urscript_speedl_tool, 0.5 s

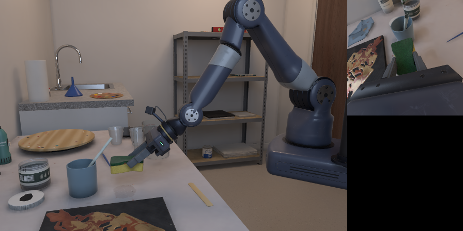R -128 295 771, -79 60 -13, -17 0 99, 44. Camera 390, 0 20 98, 100 1 0

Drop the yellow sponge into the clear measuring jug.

speedl(in_tool([0.035, 0.022, -0.037, 0.02, -0.18, 0.00]), a=5)
rq_move(158)
